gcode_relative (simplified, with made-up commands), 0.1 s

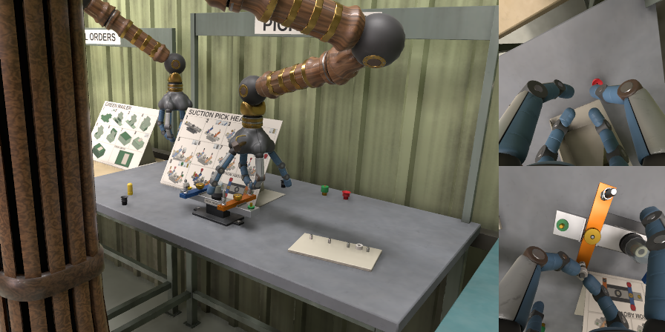R 476 -155 98, 0 0 -100, 49 87 0, 14, tips 0 -17 163, 122 0 174, 0 17 164, -121 0 174. L 686 396 138, 0 0 -100, 93 36 0, 42, tips 0 31 179, 31 0 178, 0 -30 179, -30 0 179. Base. Camera -524 -940 507, 76 60 -26, 63 -78 3

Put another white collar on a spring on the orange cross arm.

T1 G91 G1 X-0.2 Y-0.4 Z4.7 A0.0 B0.0 C0.0 S17.0
T1 M100 (thumb) 0.0 -1.0 0.0
T1 M100 (middle) 0.0 1.3 -0.2
